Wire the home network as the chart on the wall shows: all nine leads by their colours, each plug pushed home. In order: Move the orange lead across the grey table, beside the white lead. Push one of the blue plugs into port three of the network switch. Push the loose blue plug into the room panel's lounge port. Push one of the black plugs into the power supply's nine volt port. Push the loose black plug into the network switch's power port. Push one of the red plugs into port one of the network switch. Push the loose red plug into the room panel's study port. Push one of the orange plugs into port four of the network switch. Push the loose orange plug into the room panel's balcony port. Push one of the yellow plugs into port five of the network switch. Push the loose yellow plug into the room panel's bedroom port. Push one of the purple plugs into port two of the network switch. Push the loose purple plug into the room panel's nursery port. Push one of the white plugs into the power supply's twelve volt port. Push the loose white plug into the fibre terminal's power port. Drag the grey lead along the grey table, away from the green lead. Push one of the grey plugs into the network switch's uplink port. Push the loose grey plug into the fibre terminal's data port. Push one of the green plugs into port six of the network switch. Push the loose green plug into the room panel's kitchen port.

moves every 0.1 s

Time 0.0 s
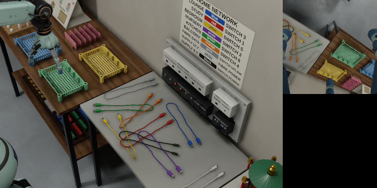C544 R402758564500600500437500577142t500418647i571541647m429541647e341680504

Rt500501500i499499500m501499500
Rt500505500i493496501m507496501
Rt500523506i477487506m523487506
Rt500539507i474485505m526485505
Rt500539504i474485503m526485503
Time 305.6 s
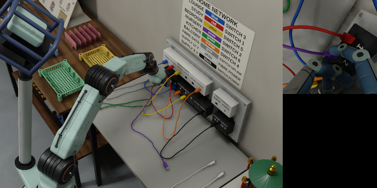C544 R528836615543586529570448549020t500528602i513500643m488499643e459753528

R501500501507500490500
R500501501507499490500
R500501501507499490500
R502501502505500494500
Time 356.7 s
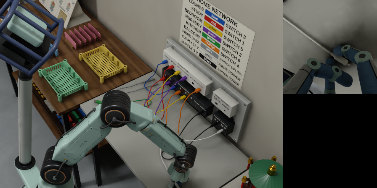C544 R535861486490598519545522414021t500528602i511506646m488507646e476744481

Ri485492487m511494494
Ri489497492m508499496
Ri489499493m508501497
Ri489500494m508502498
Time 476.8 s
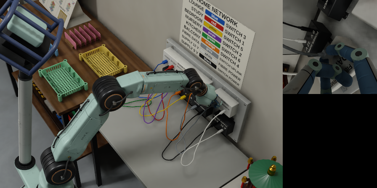C544 R579807552551581529568441544021t500528602i512494640m487494641e469743500

R494503496
R493502496
R495502497
hold
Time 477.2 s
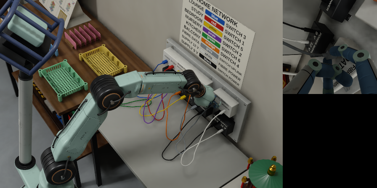C544 R577807551551581529568441544020t500528602i512502643m487502644e467741499

hold
hold
Ri510506498m490506498
hold
Ri511506498m489506498
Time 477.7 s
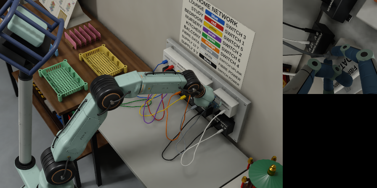C544 R577808550551581529568441544026t500528602i516505641m483505642e467741498

Ri510506500m489506500
R500500500i502503503m498503503
Ri497502505m503502504
Ri494500504m506500504
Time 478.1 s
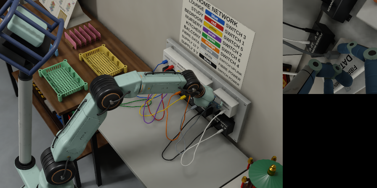C544 R577807550551581529568441544038t500528602i523510644m476510644e467741498

Ri495500503m505500502
hold
hold
Rm501500500
hold
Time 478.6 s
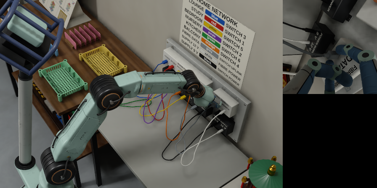C544 R577807550551581529568441544032t500528602i519510647m481510646e467741498

R499498500
R494491498
R486483497
R472479499500498500500
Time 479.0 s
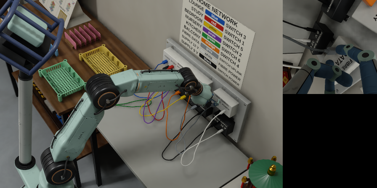C544 R572803550551581529567441545032t500529602i519510647m481510646e464738497

R460481503500494500500
R451487508500487501500
R445494513500480501500
R443497517499475501500
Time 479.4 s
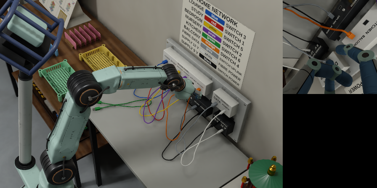C544 R550798554544581540556441559031t500528602i519510647m481510646e449730492

R444497519499472502500
R447497520500471502500
R450498520500470502500
R452499521499470502500
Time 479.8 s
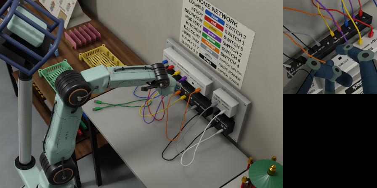C544 R526797563522582553526443578032t500529602i519510647m481510646e440726488

R453501523499470502500
R455504523499470502500
R455506523499469501500
R455510524500470501500
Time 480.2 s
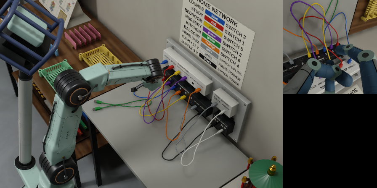C544 R506799573497583556491444582031t500528602i519510647m481510646e440726489

R455513525500470502500
R455517526499470501500
R456519526499470501500
R456521526499470501500
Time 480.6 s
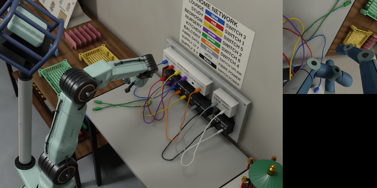C544 R486806584473584548456445571031t500528602i519510647m481510646e444728494

R455524527499470501500
R454527528499471500500
R455530527499472500500
R458534526500474500500
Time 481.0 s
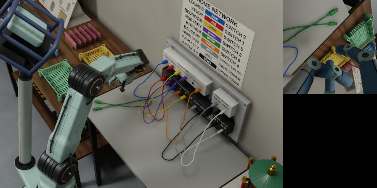C544 R466818595456585530430447547032t500528602i519510647m481510646e449734507

R461539524500477500500
R464544521500481500500
R469547518500486500500
R476544514500491500500
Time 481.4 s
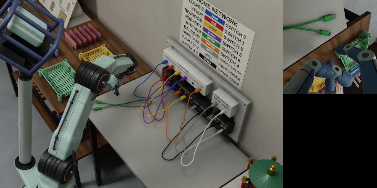C544 R451838604450585517420447527031t500528602i519510647m481510646e451744522

R482539510500495500500
R488530506500498500500
R494521503
R498510501
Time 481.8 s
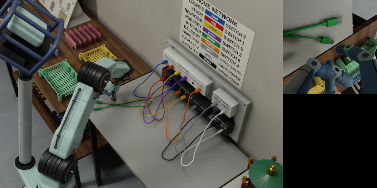C544 R446850606449585515419447525032t500528602i519510647m481510646e452749529

R499504500
hold
hold
R501499498500495500500
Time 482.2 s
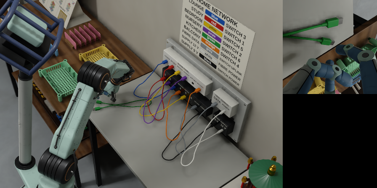C544 R446850606449585515419447524031t500528602i519510647m481510646e452750530

R500500495500489500500
R500500493500484500500
R499500492500481500500
R499500491500478500500
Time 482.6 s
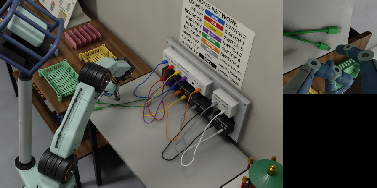C544 R446850603447585502415447503032t500529602i519510647m481510646e452752532

R500500490500477500500
R500500490500479501500
R499500492500482501500
R499500494500486500500
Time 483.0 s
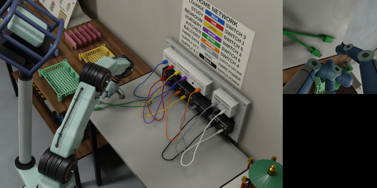C544 R446850598448585487419447477031t500528602i519510647m481510646e452755536

R499500496500490500500
R500500497500494500500
hold
R500500500
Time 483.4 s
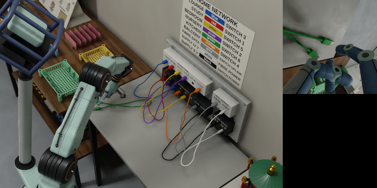C544 R446850597450585483420447471031t500528602i519510647m481510646e452756537

hold
R500502500500501499500
R500507500500502498500
R499514499500503496500
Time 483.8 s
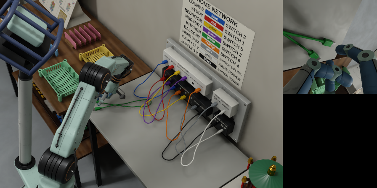C544 R446852597451586484419448473032t500528602i519510647m481510646e452756537

R499521499501504495500
R499522499501504495500
R500519499501503497500
R500514499
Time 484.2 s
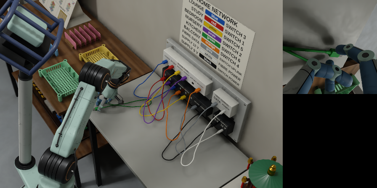C544 R446861597455588487415453477031t500528602i519510647m481510646e451757537

R500507500
hold
hold
Ri495497500m508495500
Ri496498500m519489492
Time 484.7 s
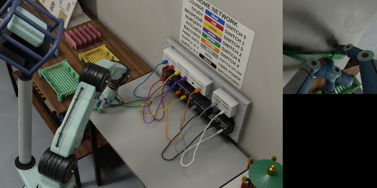C544 R446862597455588487415453477031t500529602i518510647m482510646e452757538

Ri481489491m520488489
Ri478488486m518489487
Rm514495491
Ri480492488m514499492
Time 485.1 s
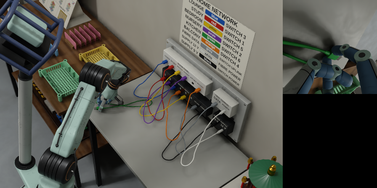C544 R445862597455588487415453477020t500528602i514504645m489499642e452757538

Ri481495490m515502493
hold
hold
Ri497498494m493504497
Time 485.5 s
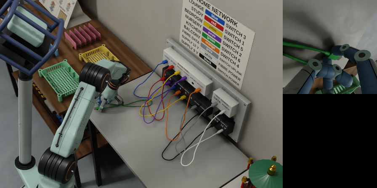C544 R446862597455588487415453477020t500528602i514504645m489500642e452757538

Ri505502496m489506498
Ri511506498m489506498
Ri513508500m490506497
Ri507506504m495505502
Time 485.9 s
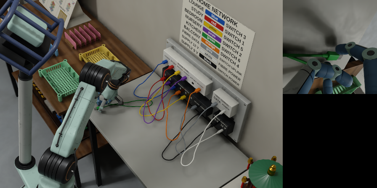C544 R446862597455588487415453477033t500528602i521508641m478506640e452757538

Ri499503504m501504505
Ri494500504m507501504
Ri494499503m507500504
Rm504500503
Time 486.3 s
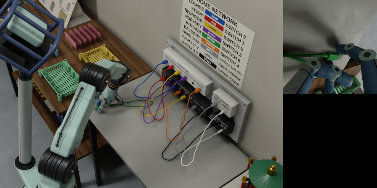C544 R446862597455588487415453477033t500529602i520510646m481509644e452757538

Ri498500501m501501503
hold
Ri498500499
R501500500500499500500i499500499
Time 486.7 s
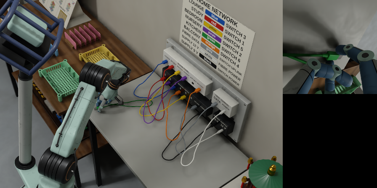C544 R446862597455588487415453476031t500528602i518510646m482510647e452757538

R504500502500497500500
R507499505500495500500i501500500
R506499504500496500500
hold
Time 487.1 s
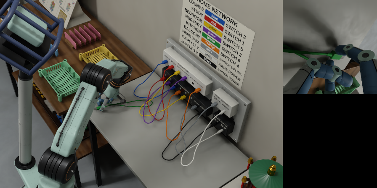C544 R448862598456588485416453472031t500529602i518510646m482510647e452759539

hold
hold
Ri491495501m508495500
Ri481489491m520489490
Ri480489490m520489489
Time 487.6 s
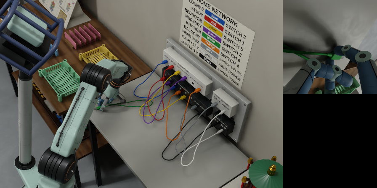C544 R448861598456588485416453472024t500528602i513507647m486507647e452759539

Ri478488486m522488486
Ri477493485m523492485
Ri475496485m525496485
Rm525498485
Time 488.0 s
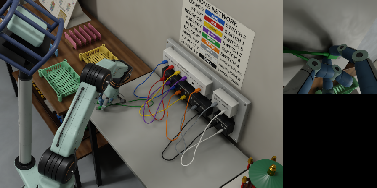C544 R448861598456588485416453472020t500528602i512500644m487500644e452759539

Ri476498486
hold
hold
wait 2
R501489502
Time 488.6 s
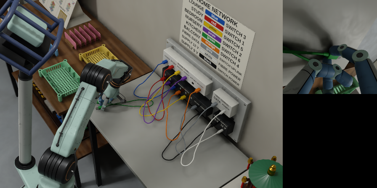C544 R448861598456588485416453472020t500528602i512501644m488501644e452759539

R503475503501502499500
R507462500501507498500
R510455494501512497500
R514452488501518497500
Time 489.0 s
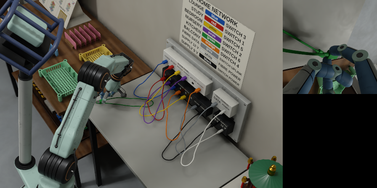C544 R451847598457590490412456480020t500528602i512500644m488501644e451751532

R517452482500524497500
R519457476500527497500
R520460473500528496500
R520465471499529497500
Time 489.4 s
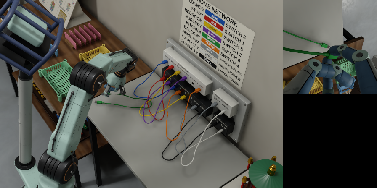C544 R457830590460592505409460511020t500528602i512500644m488501644e448737513

R521468470498529498500
R521472469498529498500
R521473468498530498500
R521475467499529498500
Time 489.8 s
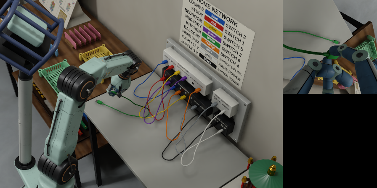C544 R468815575471593521424464554020t500528602i512500644m488501644e441728495

R523476466499529498500
R523478466499529499500
R525479465499530500500
R526481464499529500500
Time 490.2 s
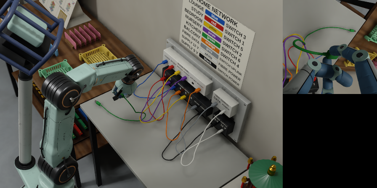C544 R478805560484594531456465582020t500528602i512500644m488501644e431723481

R527481463500529500500
R528483464501529500500
R529485464501529500500
R529488466501529500500
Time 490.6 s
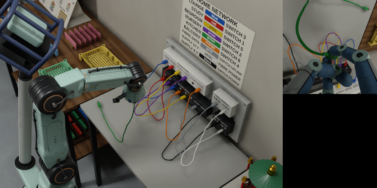C544 R491797544498593537496463593020t500528602i512501644m488501644e420722476

R530491468501529500500
R530495471502529499500
R531499476503529498500
R530506485503530498500
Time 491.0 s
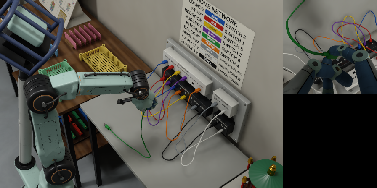C544 R504795531515591538536459584020t500528602i512501644m488501644e416722477

R530515497502529497500
R525526515501525497500
R519534530502520497500
R514536539502515497500
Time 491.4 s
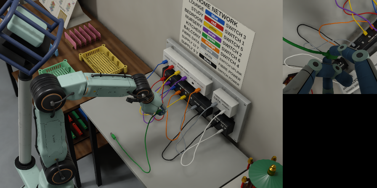C544 R516805536532589531564455563020t500528602i512500644m488501644e423722479

R511535542501510498500
R511535544501506498500
R514534544501504498500
R519533543501503499500
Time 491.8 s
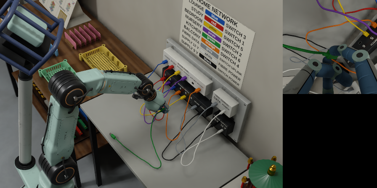C544 R522819553538588528570453554020t500528602i512500644m488501644e438726488

R524531541500502499500
R529528538500501499500
R533525536501501499500
R536521532
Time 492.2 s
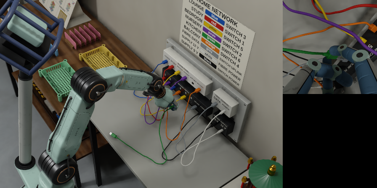C544 R535831569539588527572452551020t500528602i512500644m488501644e454735502

R535518528
R528514522
R520509515
R510505508
